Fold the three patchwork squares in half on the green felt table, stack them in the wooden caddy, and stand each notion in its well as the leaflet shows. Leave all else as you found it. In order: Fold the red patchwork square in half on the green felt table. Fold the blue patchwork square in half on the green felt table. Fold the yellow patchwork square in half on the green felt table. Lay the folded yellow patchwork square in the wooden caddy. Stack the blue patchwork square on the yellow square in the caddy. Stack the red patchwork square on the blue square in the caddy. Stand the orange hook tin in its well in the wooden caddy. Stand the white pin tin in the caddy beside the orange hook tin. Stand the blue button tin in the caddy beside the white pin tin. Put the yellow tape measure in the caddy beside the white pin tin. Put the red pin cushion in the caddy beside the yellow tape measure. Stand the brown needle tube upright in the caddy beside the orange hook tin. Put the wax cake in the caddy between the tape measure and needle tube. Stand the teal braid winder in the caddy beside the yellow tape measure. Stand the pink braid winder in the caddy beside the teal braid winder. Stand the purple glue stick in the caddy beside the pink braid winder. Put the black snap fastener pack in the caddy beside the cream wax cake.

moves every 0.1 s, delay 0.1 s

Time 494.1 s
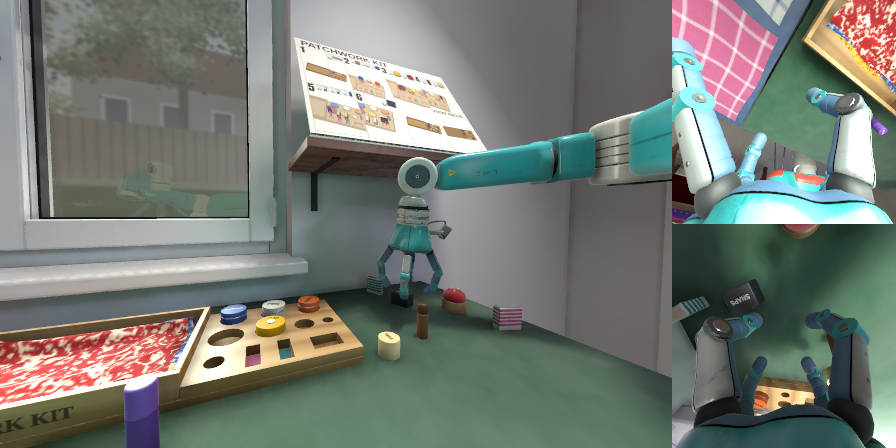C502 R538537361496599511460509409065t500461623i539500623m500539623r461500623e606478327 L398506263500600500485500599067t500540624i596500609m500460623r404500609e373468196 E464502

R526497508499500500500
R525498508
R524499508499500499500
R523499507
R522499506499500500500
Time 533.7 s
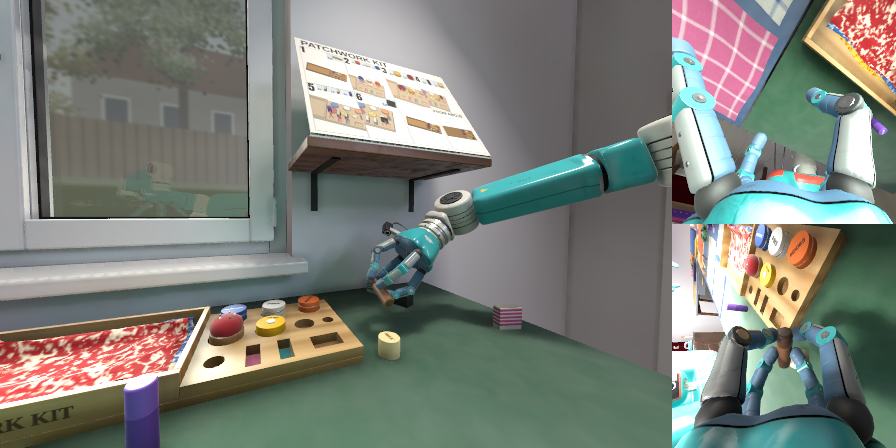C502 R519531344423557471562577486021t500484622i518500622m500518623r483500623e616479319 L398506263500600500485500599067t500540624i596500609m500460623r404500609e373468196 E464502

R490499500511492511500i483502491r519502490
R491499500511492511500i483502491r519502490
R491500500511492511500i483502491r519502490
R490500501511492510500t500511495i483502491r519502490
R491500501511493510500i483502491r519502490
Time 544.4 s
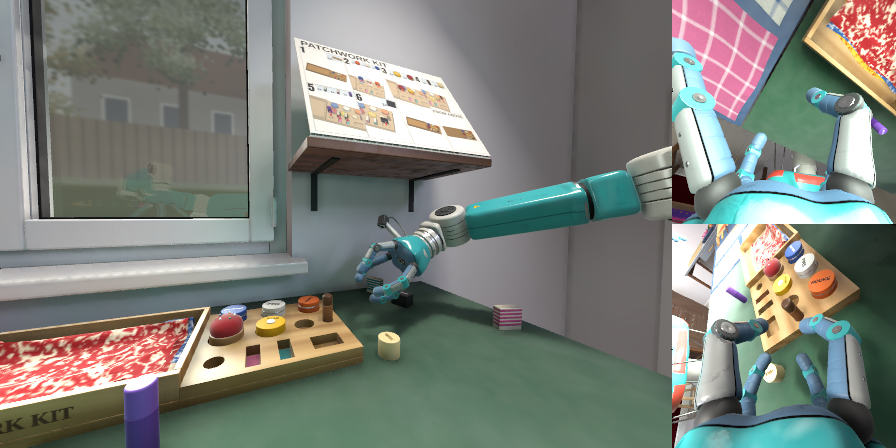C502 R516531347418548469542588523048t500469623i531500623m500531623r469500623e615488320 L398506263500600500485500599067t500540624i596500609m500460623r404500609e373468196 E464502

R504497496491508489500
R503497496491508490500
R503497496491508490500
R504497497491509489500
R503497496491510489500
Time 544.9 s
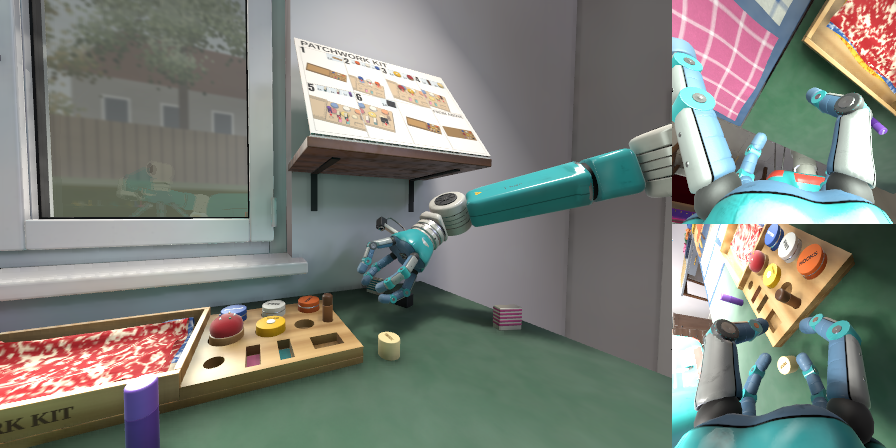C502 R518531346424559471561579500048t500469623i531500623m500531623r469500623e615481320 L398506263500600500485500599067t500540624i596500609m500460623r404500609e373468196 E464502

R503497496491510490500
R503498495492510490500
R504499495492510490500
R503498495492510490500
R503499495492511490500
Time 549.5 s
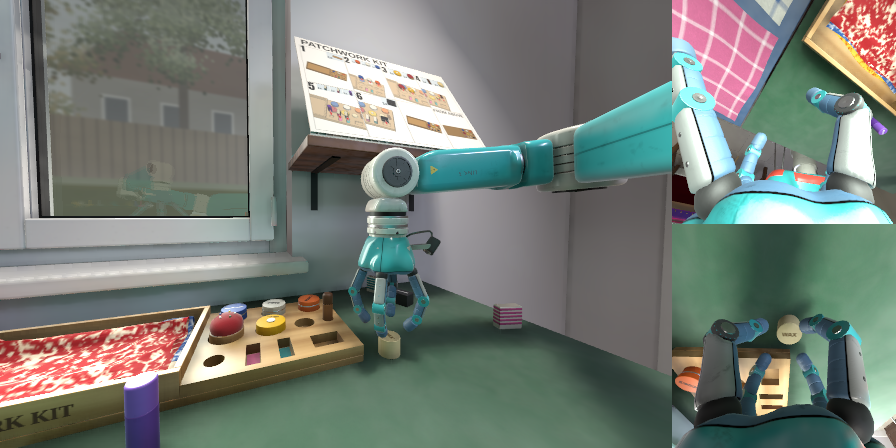C502 R521540331499600500460500408048t500469623i531500623m500531623r469500623e593479334 L398505263500600500485500599067t500540624i596500609m500460623r404500609e373468196 E464502

R502503497500500499500
R502504498
R502504498
R502505498
R501505499
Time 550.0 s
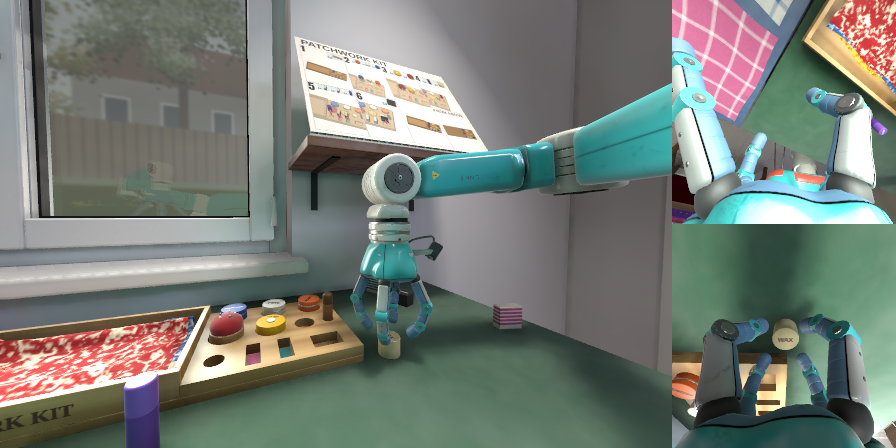C502 R521543330500600500460500408048t500469623i531500623m500531623r469500623e593480334 L398505263500600500485500599067t500540624i596500609m500460623r404500609e373468196 E464502

R500505499
R500504500
R501503500
R501501499
hold
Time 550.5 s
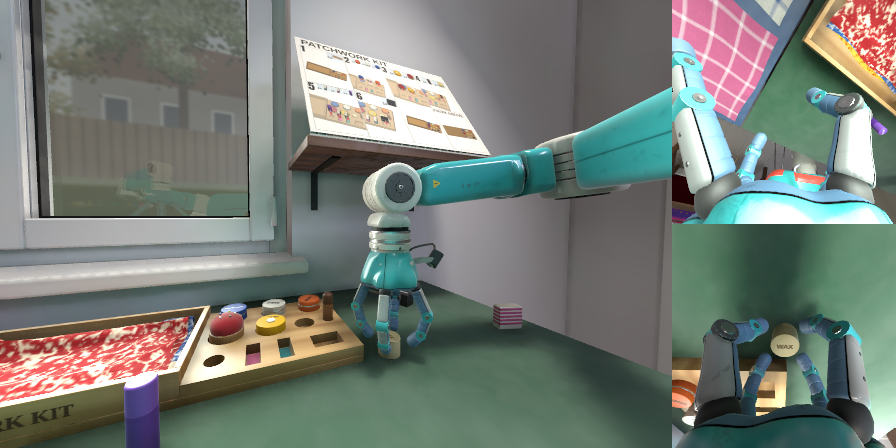C502 R522546330500600500460500408048t500469623i531500623m500531623r469500623e593482334 L398505263500600500485500599067t500540624i596500609m500460623r404500609e373468196 E464502

hold
Rt500503500i497500500m500496500r504500500
Rt500504500i496500500m500495500r505500500
Rr505500500
Rt500504500i496500500m500495500r505500500
Rt500504500i496500500m500495500r505500500
Ri496500500m500495500r505500500
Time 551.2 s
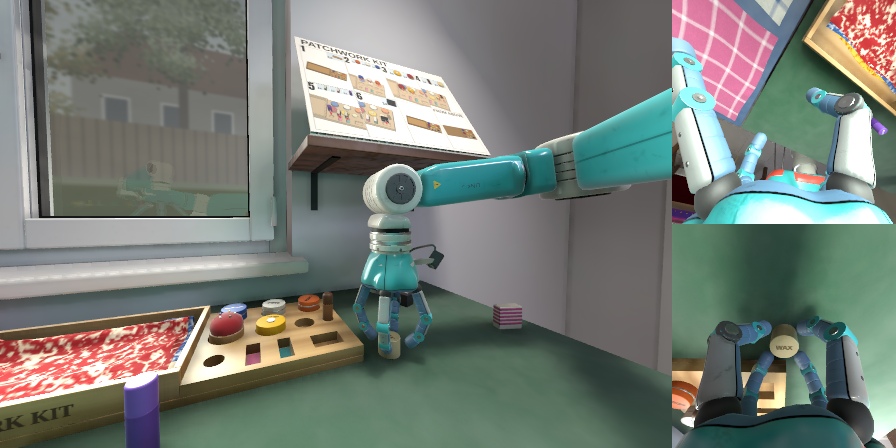C502 R522546330500600500460500408039t500473623i527500623m500526623r474500623e593482334 L398505263500600500485500599067t500540624i596500609m500460623r404500609e373468196 E464502

Rt500504500i496500500m500495500r505500500
Rt500504500i496500500m500495500r505500500
Ri496500501m500495500r506500500
Rt500500501i496500501m500499500r501500500
Rt500503499i495500498m500493497r507500497
Rt500512494i483500491m500481490r519500490
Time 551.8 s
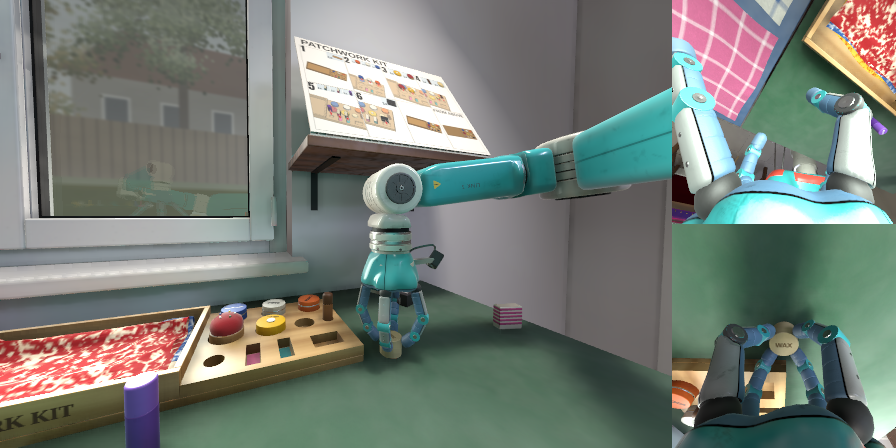C502 R522546330500600500460500408029t500478623i522500624m500520624r480500624e593482334 L398505263500600500485500599067t500540624i596500609m500460623r404500609e373468196 E464502

Rt500520489i473500483m500472483r529500482
Rt500515492i479500488m500478488r523500487
hold
Rt500514493
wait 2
R500496500
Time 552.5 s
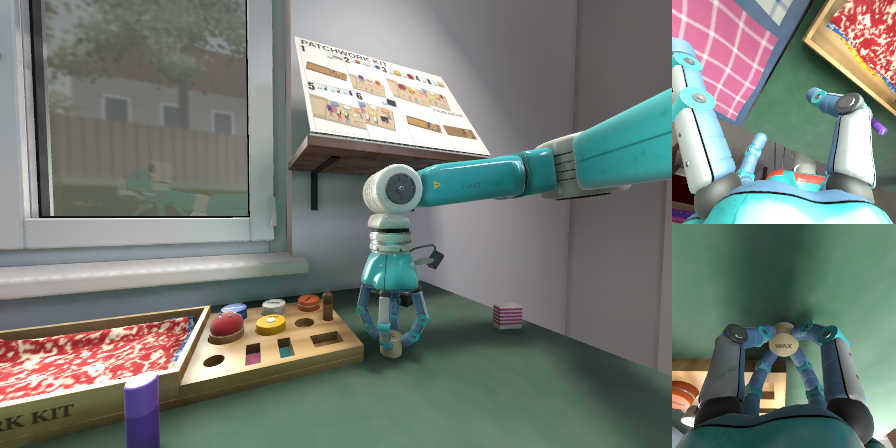C502 R522546330500600500460500408025t500480622i520500622m500519623r481500623e593482334 L398505263500600500485500599067t500540624i596500609m500460623r404500609e373468196 E464502

R500492500
R500489499
R500489499
R500489499
R498490500
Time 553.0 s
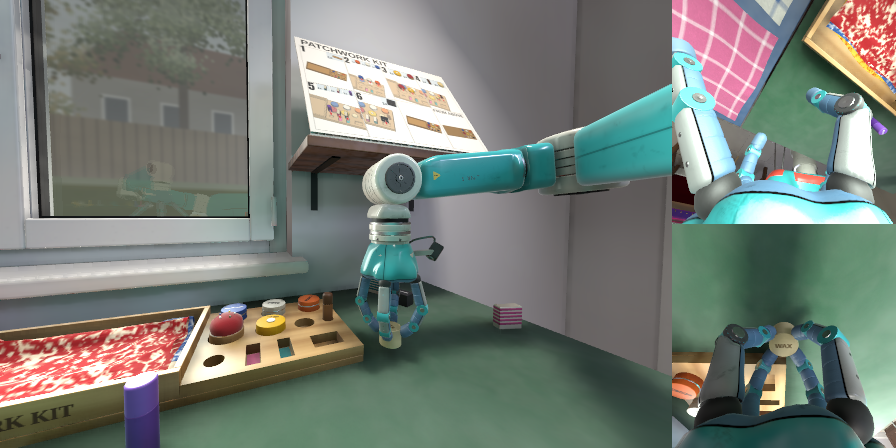C502 R521542330500600500460500408025t500480622i520500622m500519623r481500623e593481334 L398505263500600500485500599067t500540624i596500609m500460623r404500609e373468196 E464502

R493490499
R489491499
R487493499
R485495498
R484497497
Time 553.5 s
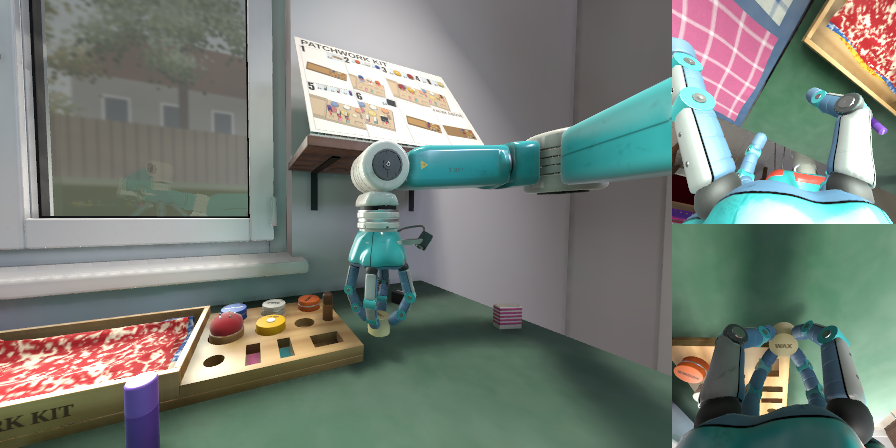C502 R516538329500600500460500408025t500480622i520500622m500519623r481500623e589480336 L398505263500600500485500599067t500540624i596500609m500460623r404500609e373468196 E464502

R484498498
R483498497
R482498496
R482498497
R482498497
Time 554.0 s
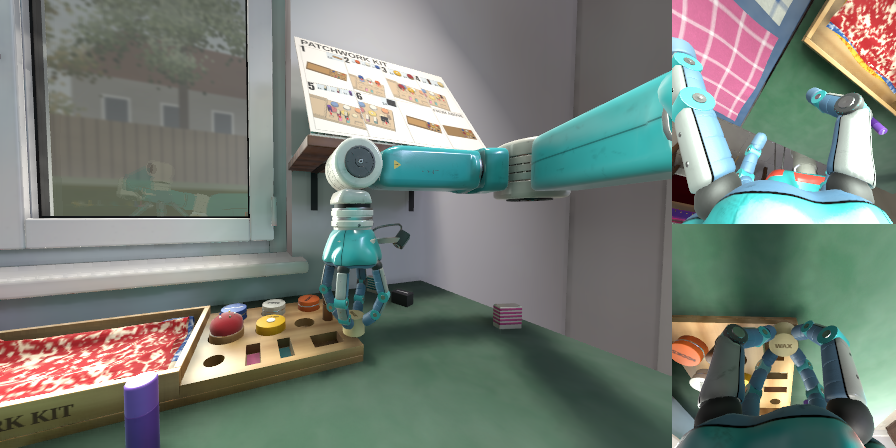C502 R507538328500600500460500408025t500480622i520500622m500519623r481500623e579483339 L398505263500600500485500599067t500540624i596500609m500460623r404500609e373468196 E464502

R482498498
R483498500
R485499502
R487499504
R487499506
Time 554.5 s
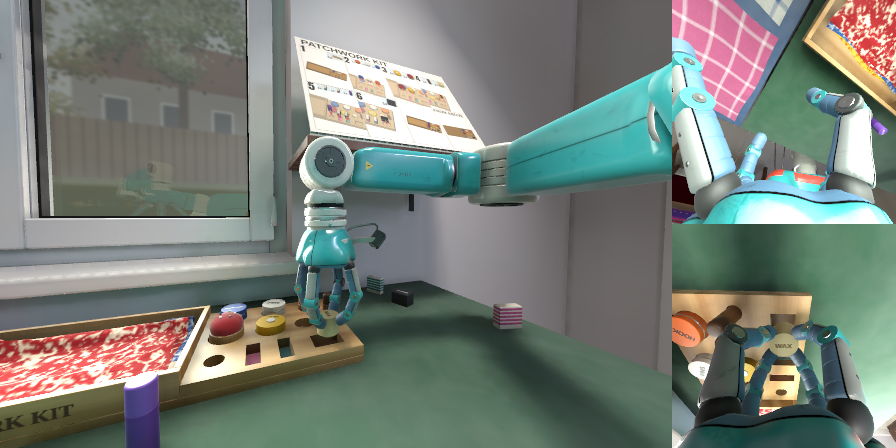C502 R497538328500600500460500408025t500480622i520500622m500519623r481500623e569485341 L398505263500600500485500599067t500540624i596500609m500460623r404500609e373468196 E464502

R487499507
R487499508
R488499509
R489499509
R491499509e492497500
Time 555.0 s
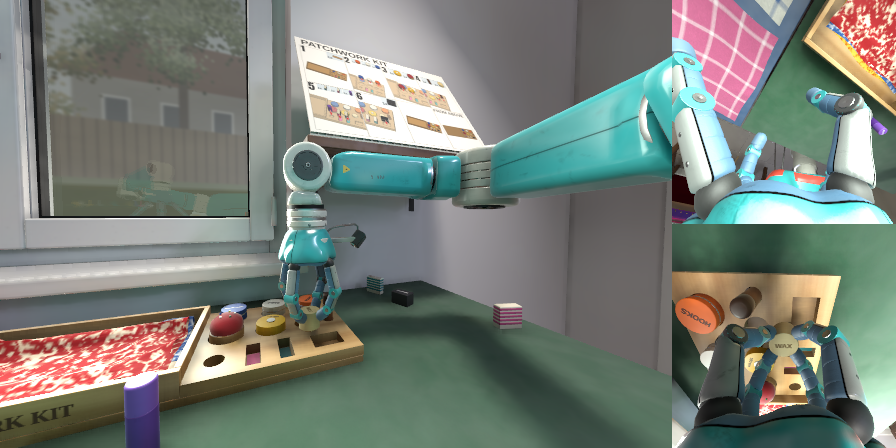C502 R490538333500600500460500409025t500480622i520500622m500519623r481500623e562486341 L398505263500600500485500599067t500540624i596500609m500460623r404500609e373468196 E464502

R494500509
R496501509
R498502509
R500501509
R501500508
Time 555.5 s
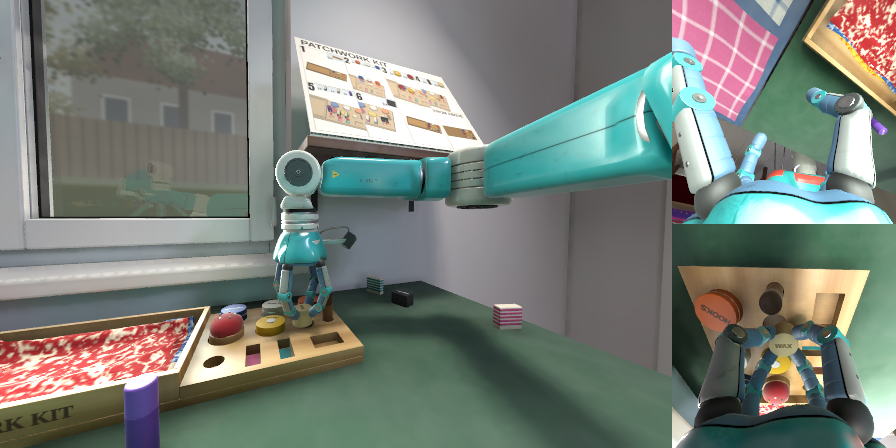C502 R487540339500600500460500408025t500480622i520500622m500519623r481500623e559486341 L398506263500600500485500599067t500540624i596500609m500460623r404500609e373468196 E464502

R501500507
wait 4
R501499500
hold
R501499500
R501500500
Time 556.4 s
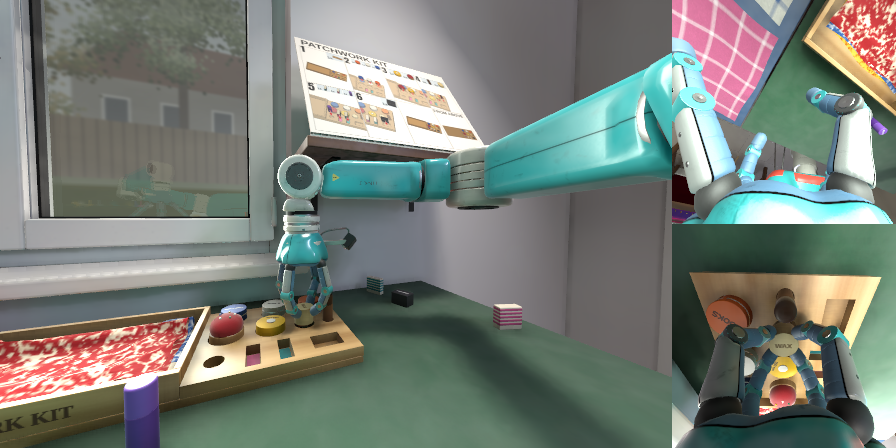C502 R487540341500600500460500408025t500480622i520500622m500519623r481500623e559486341 L398506263500600500485500599067t500540624i596500609m500460623r404500609e373468196 E464502

hold
R501501499
R501501499
R500501499
R500501499
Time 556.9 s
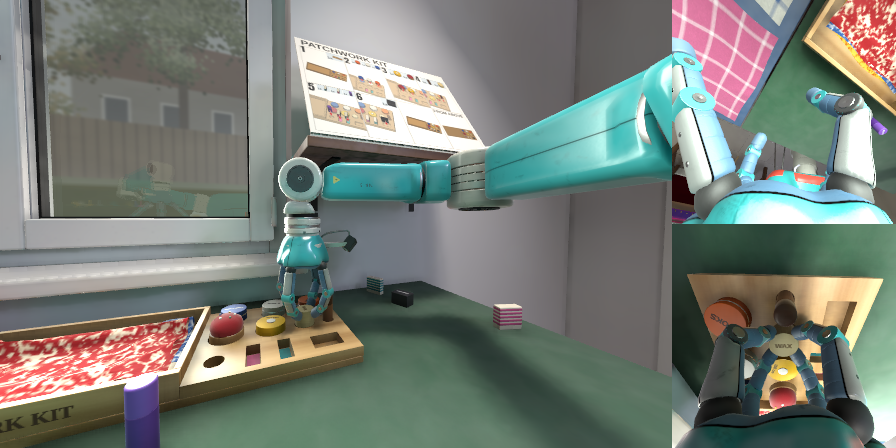C502 R488541341500600500460500409025t500480622i520500622m500519623r481500623e560487341 L398506263500600500485500599067t500540624i596500609m500460623r404500609e373468196 E464502

R500501499
R501501500i479499489m499479489r522499488
R501501500
R500502499
R500502499
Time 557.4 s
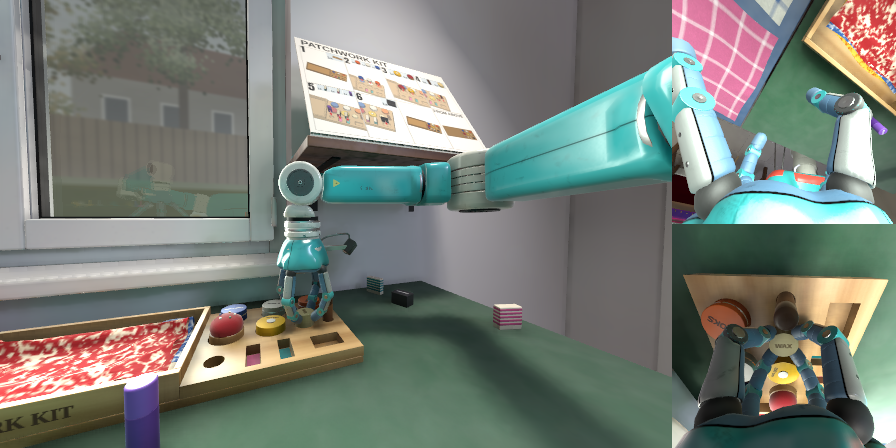C502 R488543341500600500460500408025t500480622i520500622m500519623r481500623e560487341 L398506263500600500485500599067t500540624i596500609m500460623r404500609e373468196 E464502

R501501499
R501501499i479499488m499479489r522499488
R501501500i479499488m499479489r522499488
R500502500i479499488m499479489r522499488
R500502499i479499489m499479489r522499488
